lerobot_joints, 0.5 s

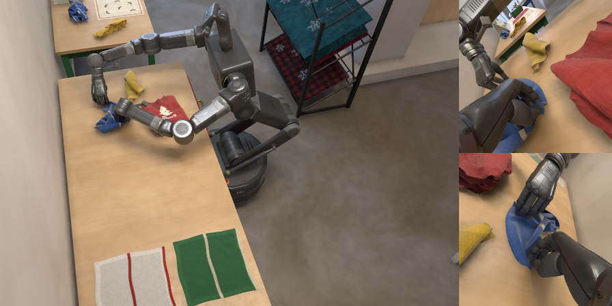R joints 92 14 -73 30 109 -78 -73, 677 -119 796, 0 0 -100, 10 99 0, 0, tips 17 47 121, 27 53 125, 4 53 125, -12 49 122, -27 51 110. L joints 84 22 -70 70 98 -69 -47, 585 28 797, 0 -2 -100, -6 100 -2, 0, tips 17 -45 121, 23 -59 125, 4 -58 125, -13 -54 122, -28 -55 109. Torso joints 173. Base. Camera 620 1544 2383, -23 -58 -78, -95 31 6
{"right_j1.pos": 91.6, "right_j2.pos": 13.9, "right_j3.pos": -73.3, "right_j4.pos": 29.8, "right_j5.pos": 108.6, "right_j6.pos": -77.6, "right_j7.pos": -73.4, "right_grip.pos": 0, "right_thumb_x.pos": 16.8, "right_thumb_y.pos": 47.1, "right_thumb_z.pos": 121.5, "right_index_x.pos": 27.2, "right_index_y.pos": 53.4, "right_index_z.pos": 125.2, "right_middle_x.pos": 3.6, "right_middle_y.pos": 53.3, "right_middle_z.pos": 124.7, "right_ring_x.pos": -12.4, "right_ring_y.pos": 49.1, "right_ring_z.pos": 121.7, "right_little_x.pos": -27.4, "right_little_y.pos": 50.7, "right_little_z.pos": 109.5, "left_j1.pos": 83.6, "left_j2.pos": 22.4, "left_j3.pos": -69.8, "left_j4.pos": 69.9, "left_j5.pos": 97.8, "left_j6.pos": -69.4, "left_j7.pos": -46.6, "left_grip.pos": 0, "left_thumb_x.pos": 16.8, "left_thumb_y.pos": -45.2, "left_thumb_z.pos": 121.0, "left_index_x.pos": 23.2, "left_index_y.pos": -59.3, "left_index_z.pos": 125.3, "left_middle_x.pos": 4.3, "left_middle_y.pos": -58.1, "left_middle_z.pos": 124.8, "left_ring_x.pos": -13.0, "left_ring_y.pos": -54.2, "left_ring_z.pos": 122.0, "left_little_x.pos": -27.5, "left_little_y.pos": -55.0, "left_little_z.pos": 109.1, "t1.pos": 172.8, "forward.pos": 0.0, "left.pos": 0.0, "turn_left.pos": 0.0}

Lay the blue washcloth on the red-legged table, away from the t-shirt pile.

{"right_j1.pos": 92.0, "right_j2.pos": 21.2, "right_j3.pos": -73.7, "right_j4.pos": 45.5, "right_j5.pos": 106.3, "right_j6.pos": -73.2, "right_j7.pos": -58.6, "right_grip.pos": 0, "right_thumb_x.pos": 19.8, "right_thumb_y.pos": 76.1, "right_thumb_z.pos": 104.5, "right_index_x.pos": 19.4, "right_index_y.pos": 34.7, "right_index_z.pos": 116.3, "right_middle_x.pos": 4.9, "right_middle_y.pos": 43.9, "right_middle_z.pos": 120.3, "right_ring_x.pos": -12.4, "right_ring_y.pos": 48.1, "right_ring_z.pos": 121.7, "right_little_x.pos": -27.1, "right_little_y.pos": 50.5, "right_little_z.pos": 109.5, "left_j1.pos": 85.8, "left_j2.pos": 22.3, "left_j3.pos": -68.8, "left_j4.pos": 69.9, "left_j5.pos": 98.4, "left_j6.pos": -71.7, "left_j7.pos": -45.3, "left_grip.pos": 1, "left_thumb_x.pos": 19.5, "left_thumb_y.pos": -72.0, "left_thumb_z.pos": 105.8, "left_index_x.pos": 20.0, "left_index_y.pos": -38.6, "left_index_z.pos": 116.1, "left_middle_x.pos": 4.5, "left_middle_y.pos": -47.5, "left_middle_z.pos": 120.1, "left_ring_x.pos": -12.8, "left_ring_y.pos": -53.3, "left_ring_z.pos": 121.8, "left_little_x.pos": -27.0, "left_little_y.pos": -55.6, "left_little_z.pos": 109.1, "t1.pos": 172.9, "forward.pos": -0.1, "left.pos": 0.0, "turn_left.pos": 0.0}
